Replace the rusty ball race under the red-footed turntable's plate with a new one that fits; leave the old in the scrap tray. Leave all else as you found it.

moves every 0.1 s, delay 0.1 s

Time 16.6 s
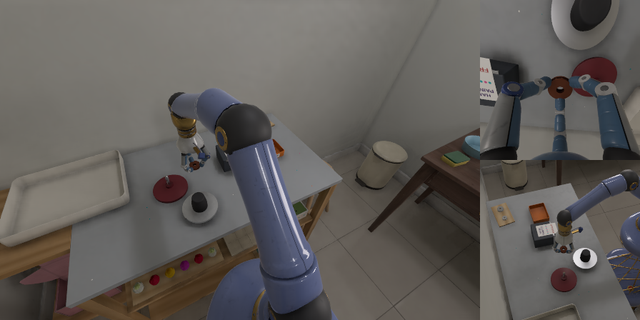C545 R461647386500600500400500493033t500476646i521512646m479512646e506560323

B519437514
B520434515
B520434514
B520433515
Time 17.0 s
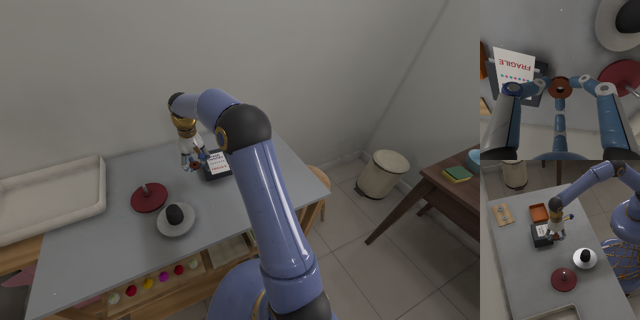C546 R461647385500600500400500493033t500476646i521512646m479512646e506560322

B519434515
B519436514
B519438513
B518441513
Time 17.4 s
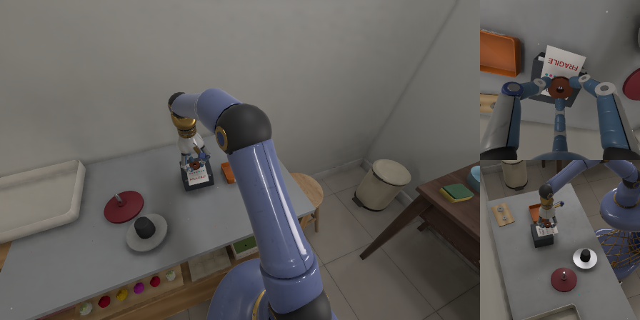C545 R461647386500600500400500493033t500476646i521512646m479512646e506560323

B516444512
B514450511
B513455510
B512461509
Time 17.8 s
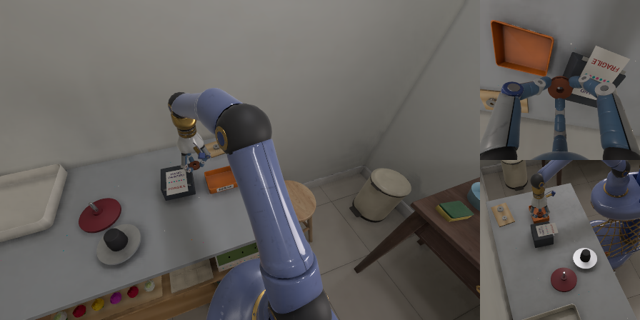C546 R461647386500600500400500493033t500476646i521512646m479512646e506560322

B510468507
B507476505
B505483504
B503490502
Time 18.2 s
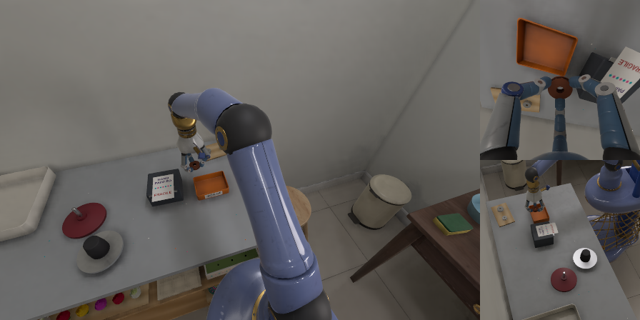C546 R461647385500600499400500493033t500476646i521512646m479512646e505560322

hold
hold
hold
hold
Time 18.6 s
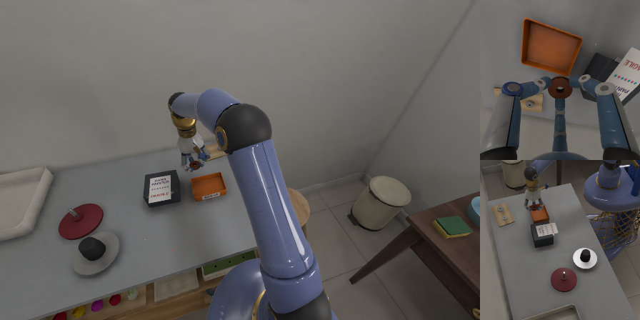C546 R461647386500600500400500493033t500476646i521512646m479512646e506560323

hold
hold
R506501496500504500500
R513503492500509500500
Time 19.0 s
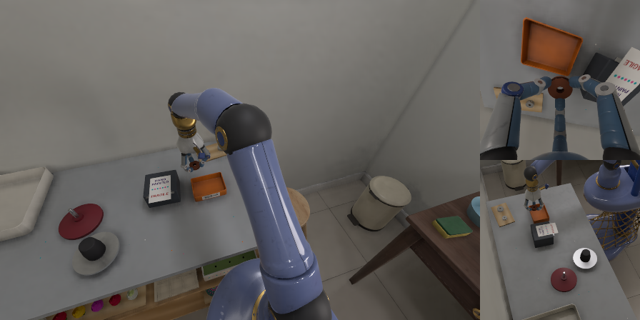C546 R461648385500600500400500494033t500476646i521512646m479512646e506560322

R519506487500513500500i472482482
R523511485500515500500
R521521486500514500500
R517530489500512500500
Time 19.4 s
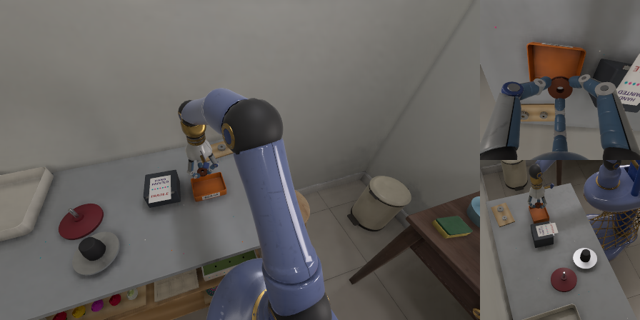C546 R470652380500600500401500514033t500476646i521512646m479512646e509555318

R510529494500507500500
R503520498
R501510499
hold
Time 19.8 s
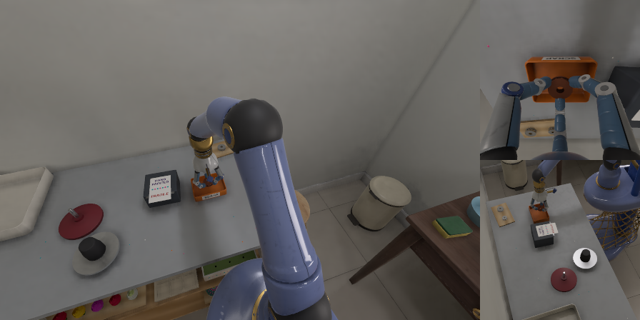C546 R473663377500600500403500522033t500476646i521512646m479512646e509556319

hold
hold
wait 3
R498506501
R497513502
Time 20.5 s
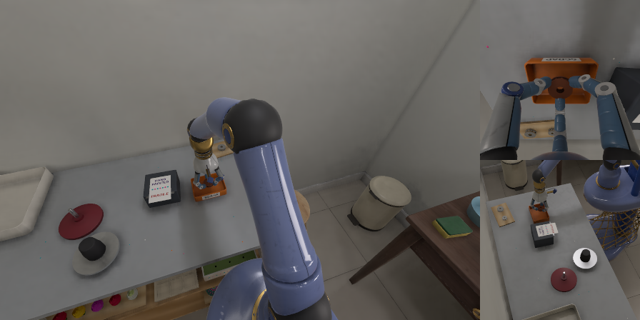C546 R473663377500600500402500522033t500476646i521512646m479512646e509556319

R498520501
R500524500
R500520500
R500512500
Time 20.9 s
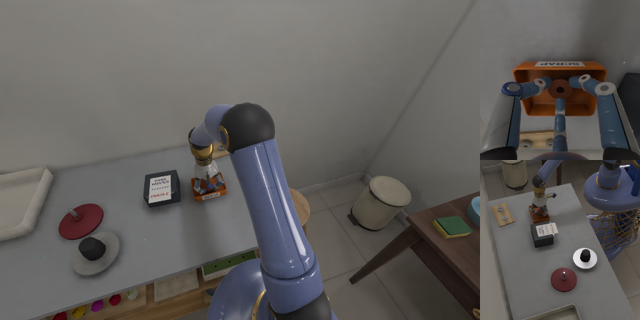C546 R473673378500600500403500522033t500476646i521512646m479512646e507560323

R500504500
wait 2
Rt500513495i485490493m515491493
Rt500500501i499500500m501500500
Rt500499500i501500500m499500500
Rt500499500i501500500m499501500
Rt500498499i501500499m499500499
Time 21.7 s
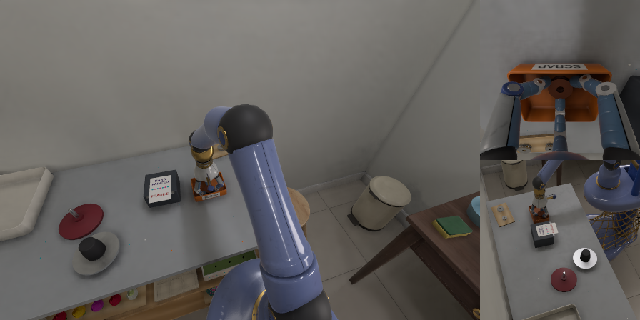C546 R473674378500600500402500522036t500475647i523513646m477513646e506561324

Rt500497500i502501500m499501500
Rt500497500i503501500m498501500
Rm499501500
Rt500498500
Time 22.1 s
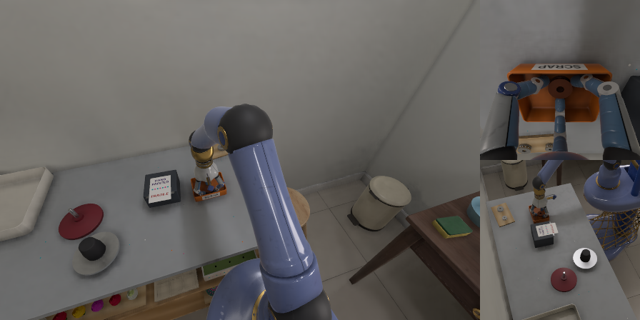C546 R473675378500600500402500522041t500472646i525514646m475515646e506561324

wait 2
Ri501501500
R500491500t500501500
R500476500
R500464500t500499500
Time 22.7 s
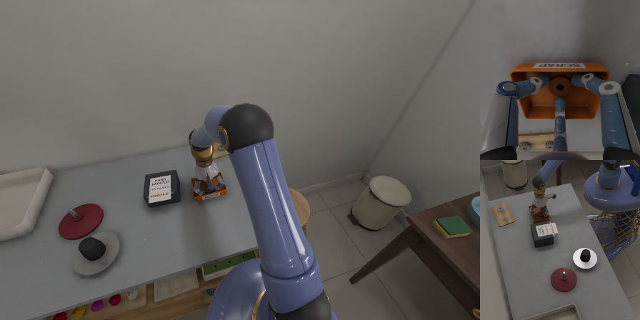C546 R473672378500600500402500522043t500471646i526515646m475515646e507560323

R501460500m499500500
R502460506i500500501
R503462516
R504471526
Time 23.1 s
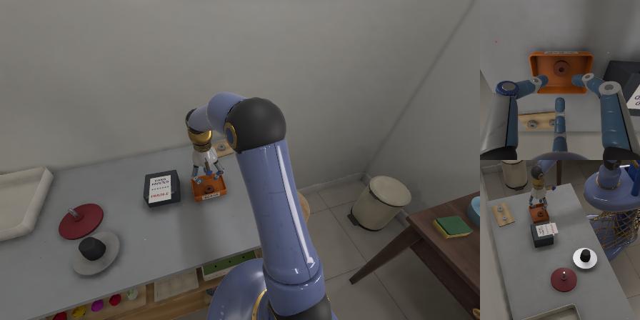C546 R473654380500600500402500522044t500470646i526515646m474515646e510554318

R505483533
R505493532t500499501m499500501
R504499523
R503501514
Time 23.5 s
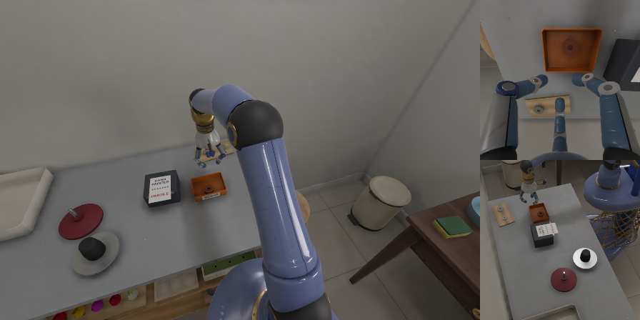C546 R475647392500600500402500522045t500469647i526515647m474515647e511559323

hold
hold
hold
Ri501500500m500501500
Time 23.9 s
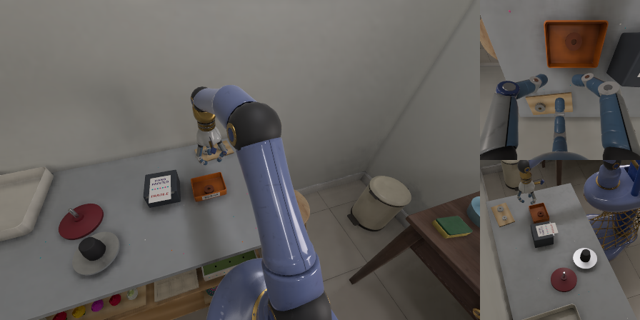C546 R476648395500600500402500522046t500469647i526515647m473515647e510561326

Rt500493502i507504502m494504502
Rt500477504i521512504m479512504
Rt500461502i535520502m466519502
Rt500459497i536521497m465520497
Ri525514495m475515495
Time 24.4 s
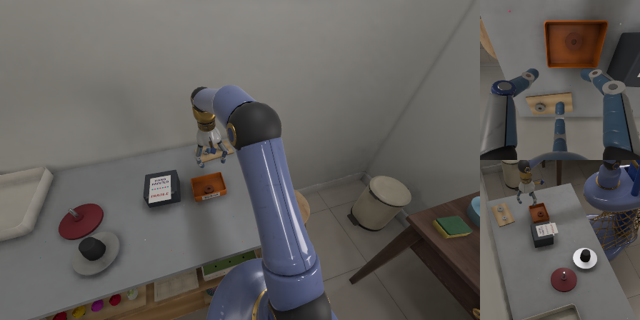C546 R476648395500600500402500522092t500445651i546527651m454526651e510561325

Rt500487496m487508496
Rt500496499
hold
hold
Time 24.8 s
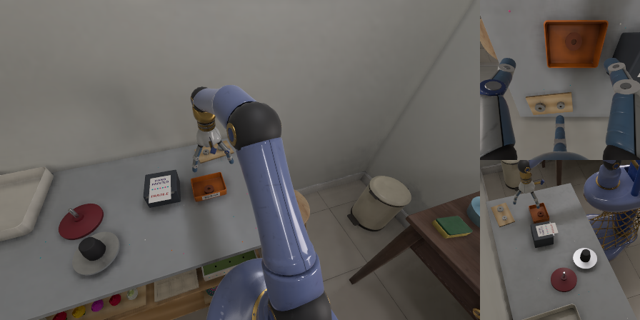C546 R476648395500600500402500522142t500418646i571540647m429541647e510561325

R503500514502501501500t500506500i497499500m503498500
R505501528505501502500t500512500i492496500m508496500
R508503541507501502500t500512500i489494500m510494500
R509504549509501502500t500509500i490494500m510494500
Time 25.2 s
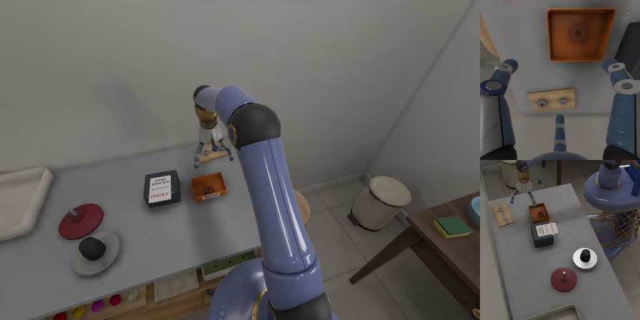C546 R477648401499600503403498523138t500424647i567539647m433539647e511563328

R510504553509501503500t500506500i490494500m510494500
R510504553510500503500t500505500i490494500m510494500
R510510552510501503500t500505500i490494500m510494500
R508519548509501502500t500506500i490494500m510494500
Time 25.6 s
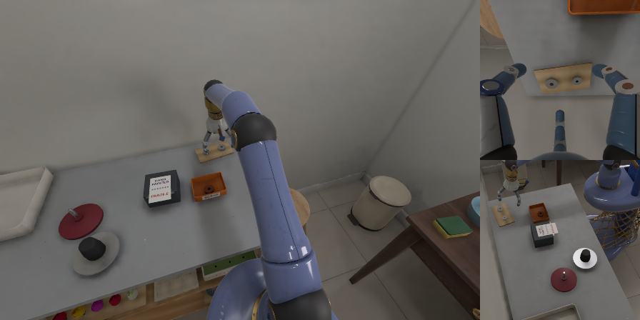C546 R481650424495599515403492523110t500435647i554531647m446531647e511576338

R505532536507500502500t500507500i490494500m510494500
R503540521505500501500t500508500i490494499m510494499
R501535510t500509500i490494495m510494495
R499525504t500509499i490494490m510494490
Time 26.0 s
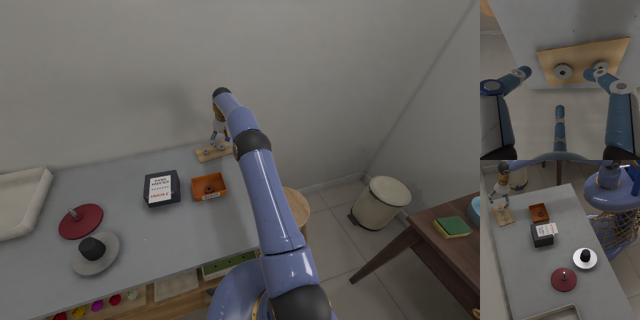C546 R483663440493597524404487523085t500443647i541524646m459524647e512593347

R499513502t500508500i490494488m510494488
Rt500510496i496498494m504498494
Rt500511492i497499496m503498496
Rt500512489m501499498
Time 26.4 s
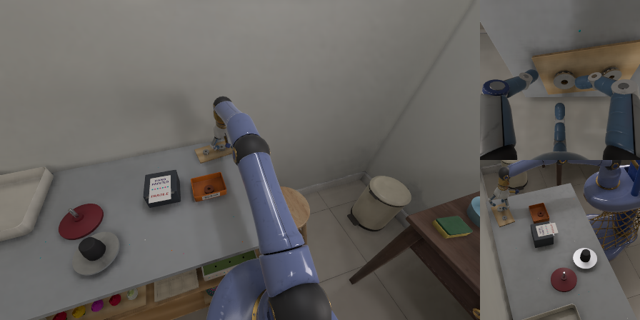C546 R483669441493597525404487523059t500455646i529516635m471517635e511597348

Rt500510493i497498498m503498498
Rt500510498i490494494m511494494
Rt500499500i500500499m500500499
Rt500499497m498502501
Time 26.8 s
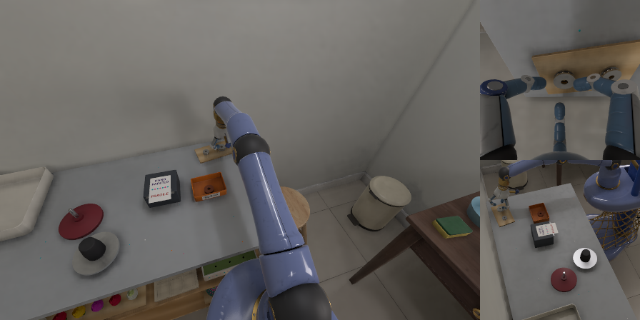C546 R483669441493596525404487523042t500470636i525514632m475514632e511596348

Rt500497497m495503502
hold
R499501500t500500499
R495506501501500501500
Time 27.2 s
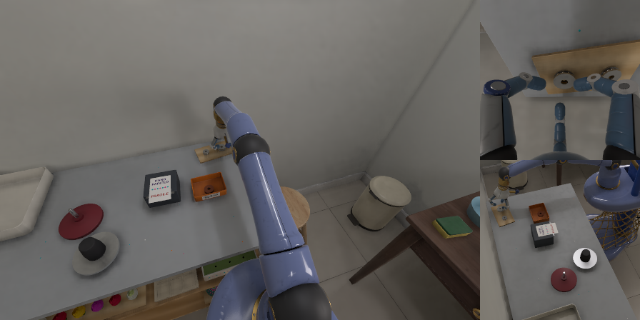C546 R483669441493596525404487523047t500468634i527516632m473515632e511596348

R492512502501499501500
R495515501501499500500
R498516501
R500509500
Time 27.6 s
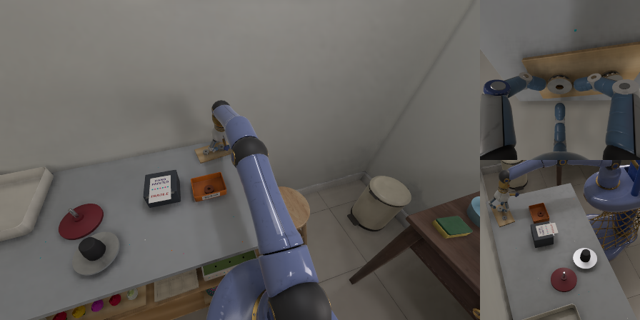C546 R481674441492596526403486522047t500468633i527516632m473516632e510599348

R500503500
hold
Rt500502500i498499500m502499500
Rt500507500i493496500m504498500
R500501500t500509500i496498500
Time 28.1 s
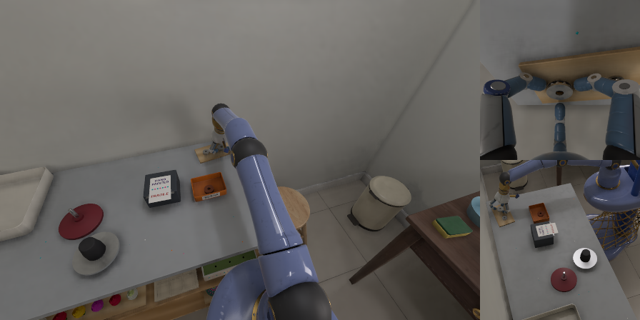C546 R481676442492596527403486522046t500469632i527516632m473515632e510600349

Rt500506500i496498500m504498500
Rt500499500i500500501m504498500
Rt500497500m504498500
Rt500502499i496497498m504498498
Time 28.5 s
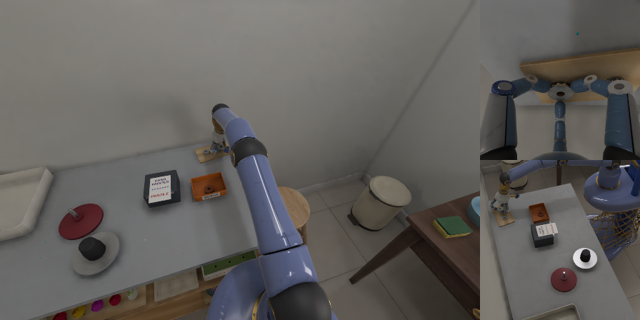C546 R481676441492596527403486522035t500475633i523514632m478513632e510600349

Rt500510495i487492492m512493492
Rt500516491i480488485m519489485
Rt500512494i484491490m515491489
Rt500510495i485493492m512491491
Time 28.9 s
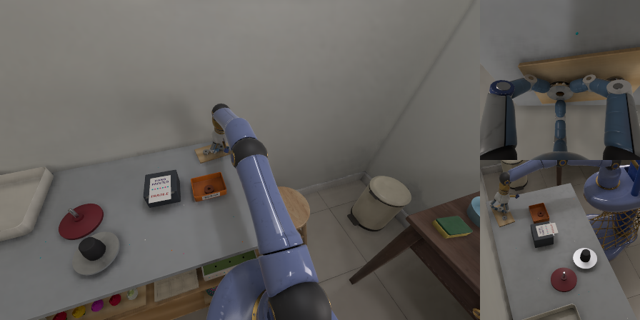C546 R481676441492596527403486522034t500475632i522512632m480513632e510600349

hold
hold
R500493500
R500483500
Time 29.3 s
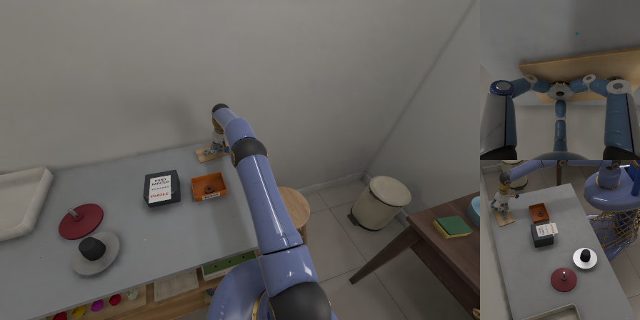C546 R481676441492596527403486522034t500475632i522512632m480513632e510600349

R501471498
R501461496i486494492m511492492
R497454492t500511494i485494491m512491491
R492453488t500512493i483493490m513490490
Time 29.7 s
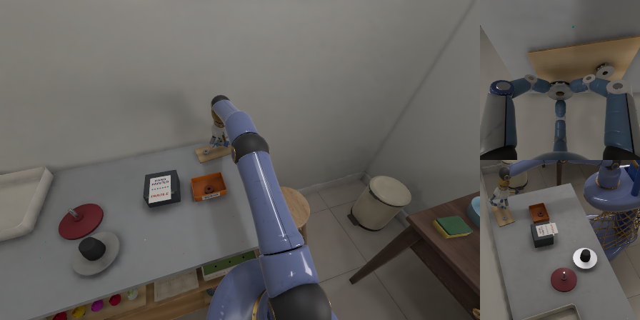C546 R481665441492596527403486522034t500475632i522512632m480513632e511593347

R483462480i484493490
R475475475
R476487477
R483495484
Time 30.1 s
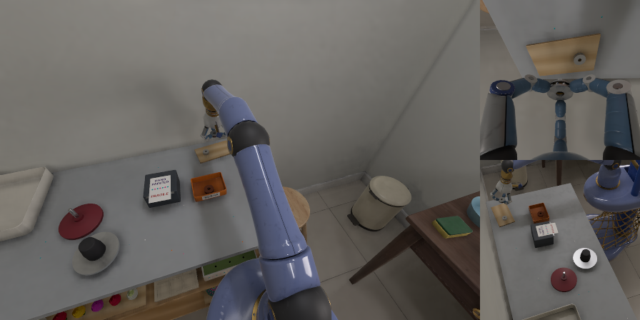C546 R474649433492596527403486522034t500475632i522512632m480513632e508580340

R492499492
hold
hold
hold
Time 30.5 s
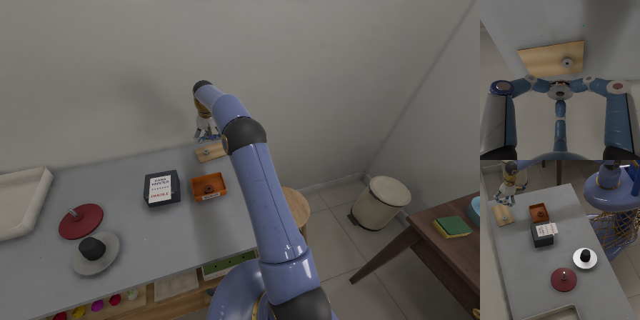C546 R469648428492596527403486522034t500475632i522512632m480513632e506577337

B500502500
Rt500511494i484494491 B500508500
B499517500
B498527499
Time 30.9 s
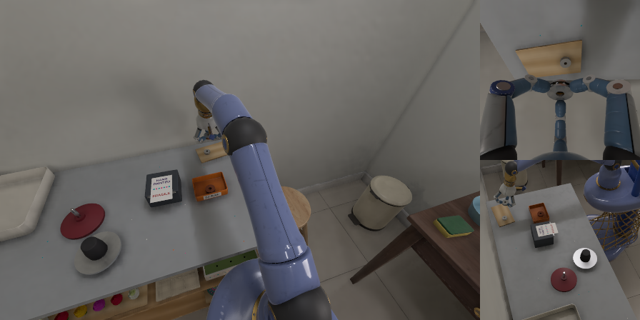C546 R469648428492596527403486522034t500475632i522512632m480513632e507577338

B498534499
B498540499
B498546499
B498548499
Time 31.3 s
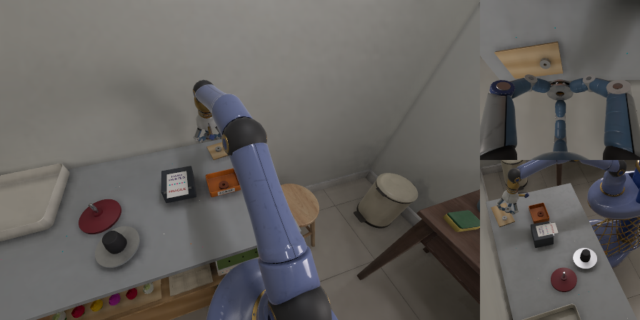C546 R469648428492596527403486522034t500475632i522512632m480513632e509577338

B497550499
Ri484495491m512490491 B497549499
B498548499
B498543499
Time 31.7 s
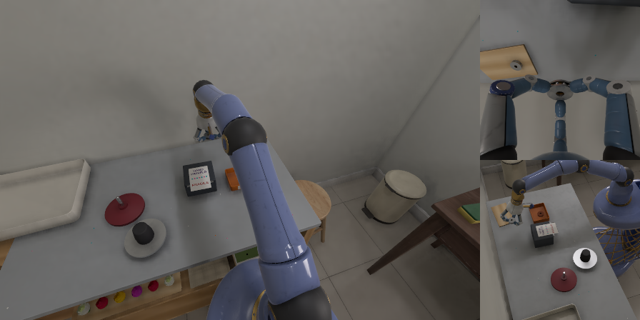C545 R469647428492596527403486522034t500475632i522512632m479513632e509577339

B498537499
B498529500
B499520500
B499512500
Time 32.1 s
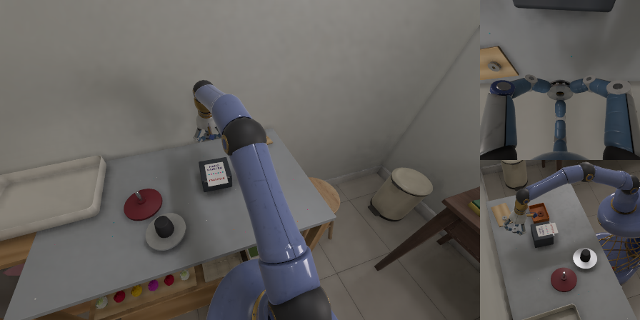C546 R470648428492596527403486522034t500475632i522513632m479513632e508577338

hold
hold
hold
hold
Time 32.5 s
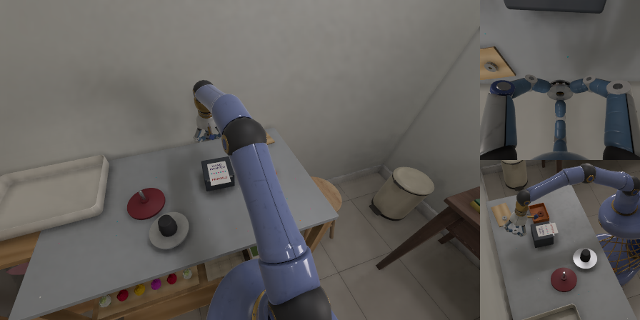C546 R469648428492596527403486522034t500475632i522513632m479513632e506577337

hold
hold
R490499489500497500500
R480499476500494500500
R472499466500491500500
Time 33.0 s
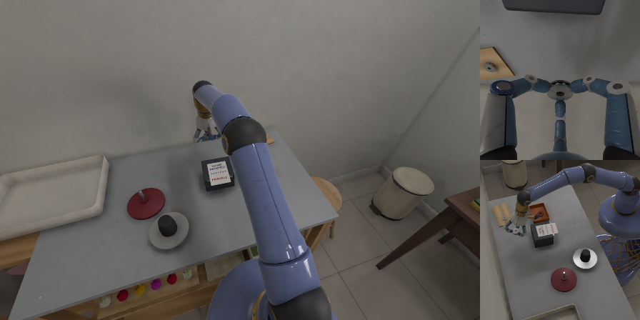C546 R468648426492596527403486520034t500475632i522513632m479513632e506575336

R467500461500489500500
R465500460500489500500
R464499459499489500500
R465499459499489500500
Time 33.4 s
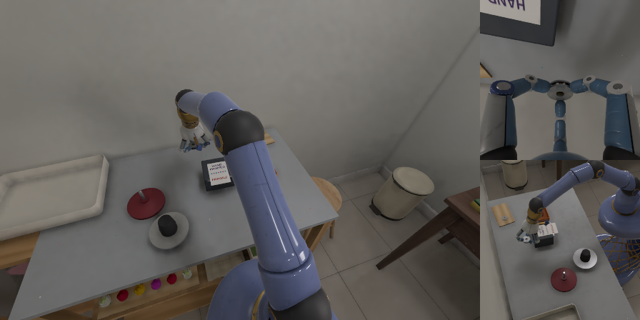C546 R454648410488596526401486505034t500475632i521513632m479513632e503566328

R466499459499489500500
R465499459499489500500
R464499459500488500500
R465500459500488500500
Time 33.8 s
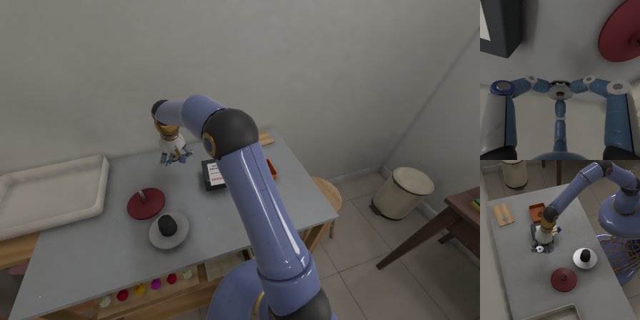C546 R438647392484596523402486489034t500475632i521513632m479513632e500561320

R465499459499489500500
R465499460499489500500
R466500461500489500500
R472500468500491500500
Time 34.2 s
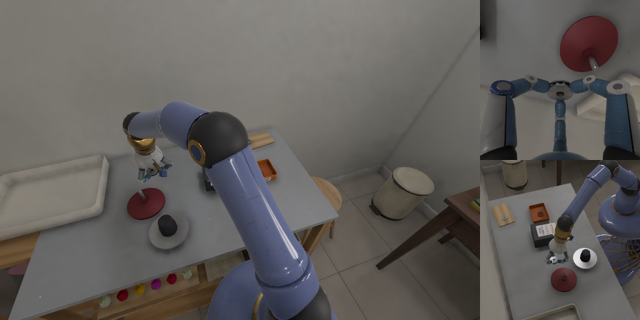C546 R422647374480596520405486471034t500475632i521513632m479513632e495559314

R479499475499494500500
R489500487499497500500
hold
hold
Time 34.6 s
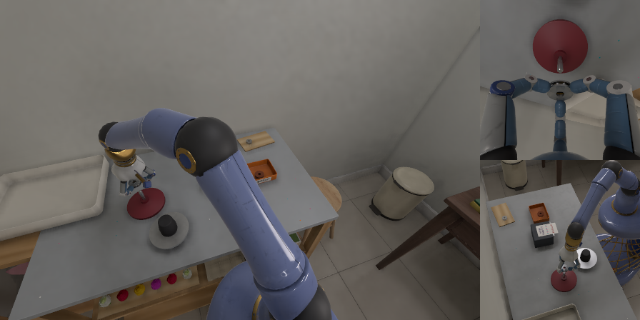C546 R413647363479596517408486462034t500475632i521513632m479513632e491559311

hold
hold
R500499500
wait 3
R501508500
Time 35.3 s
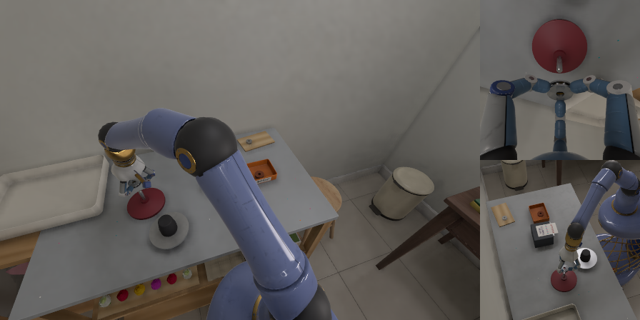C546 R413647363478596517408486462034t500475632i521513632m479513632e491559311

R502517500t500511493i485495492
R501520500501500500500
R501519500
R501515499
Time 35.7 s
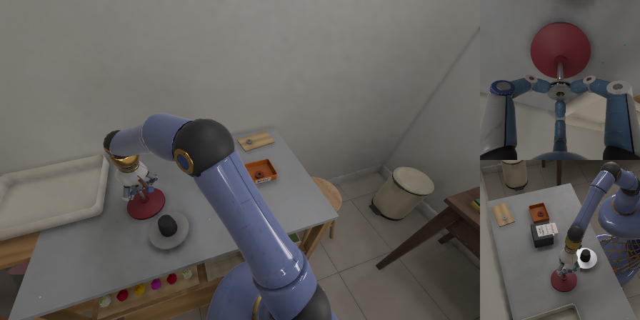C546 R413654363479596518408487462034t500476632i521513632m479513633e490560312

R501513499
R500515500
R500519500
R500521500
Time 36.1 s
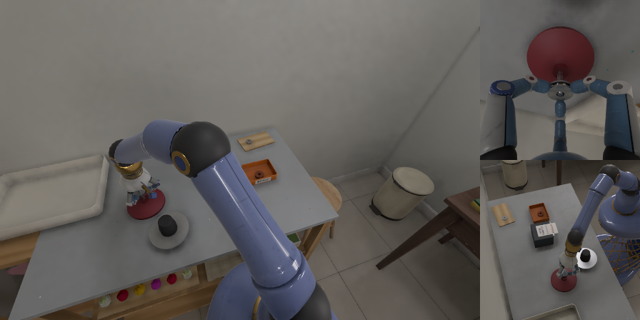C546 R413662363478596518408487462034t500476632i521514632m479513633e488563314

R500519500
R500515500
R500509500
R501503500
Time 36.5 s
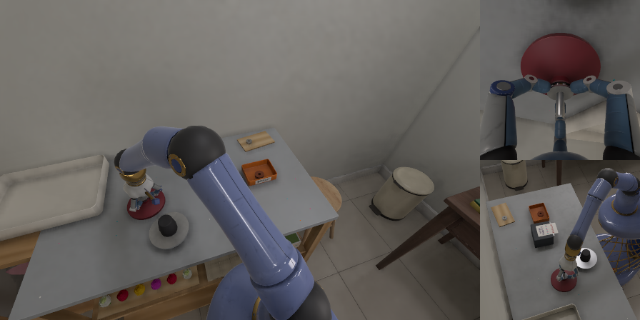C546 R413670363479596518408487462034t500476632i521514632m479513633e486566315

R501501500
hold
Rm514490490
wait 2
Rt500505497i492497496m508495495
Rt500499500i499500500m501500500
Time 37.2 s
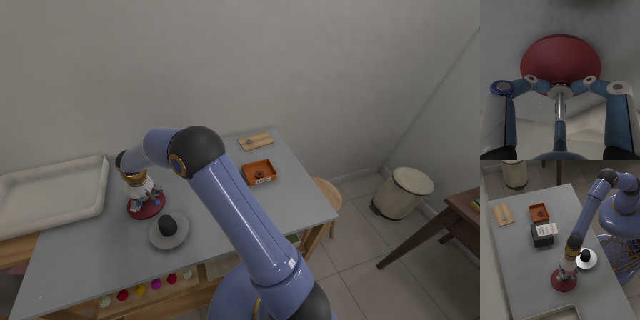C546 R414670363478596518408486462034t500476632i521514632m479513633e486566316

Ri501500500m499500500
Rt500498500i502501500m498501500
Rt500497500i502501500m498501500
Rt500497500i503502500m497502500
Rt500495501i505502501m495503500
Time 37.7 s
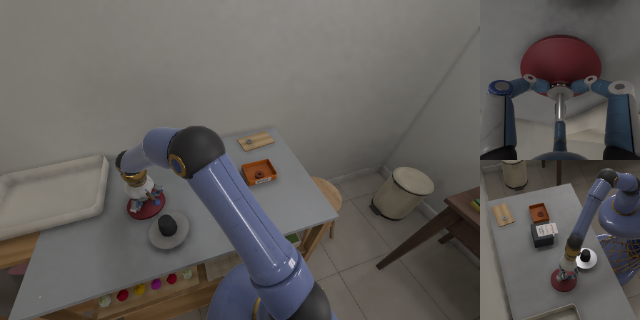C546 R414670363478596518408487462038t500473632i523515632m477513633e486566316

Rm496502500
Ri503500500
hold
Rt500499500
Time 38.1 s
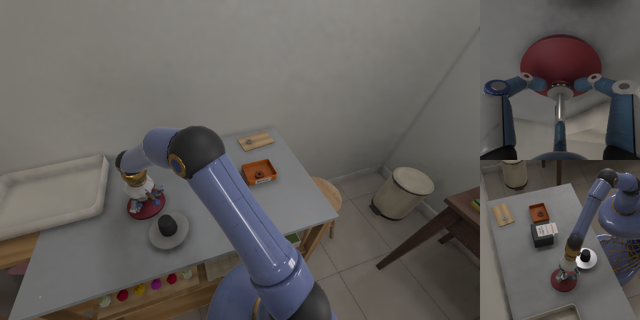C546 R414670363478596518408487462048t500468633i528516632m472516633e486566316

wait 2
R500499500
R500494500
R500485499
R500475499
R500466500
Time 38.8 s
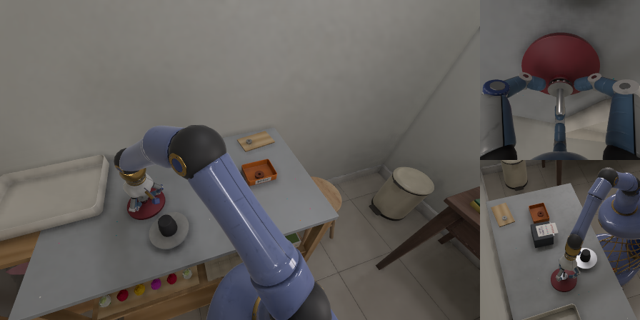C546 R414667363478596518408487462048t500468633i528516632m472516633e487565315

R504462496499500498500t500497504i505503507m495503506
R512465488497499497500t500492510i507504510m492504510
R520474480496499495500t500492510i506504509
R529489472495500493500t500494506
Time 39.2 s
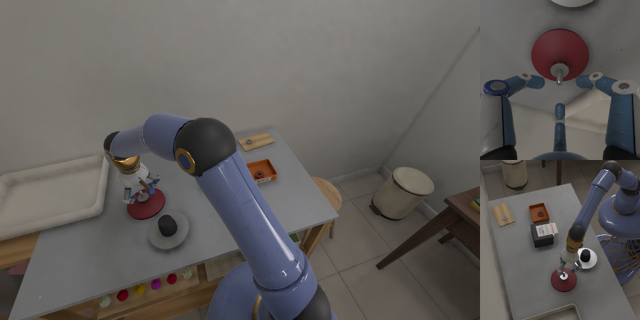C546 R416652360480597516408488462058t500464638i532519639m468519639e492558311

R533499467494500492500t500496503
R534502466493500492500t500499500
R534502466493500492500t500502498
R533502467493500492500t500501498
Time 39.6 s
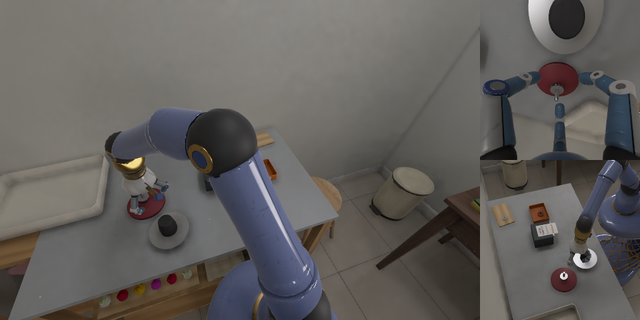C546 R430649347490599509408494462067t500458645i535521643m464520643e499551304

R529502472494500493500
R521502479496500495500
R513502486497500496500
R506501494
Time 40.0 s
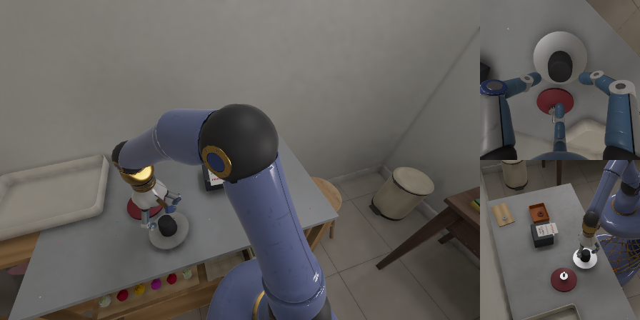C546 R442650334499600502407499463066t500459643i535521643m464520643e504546299

hold
hold
hold
hold
hold
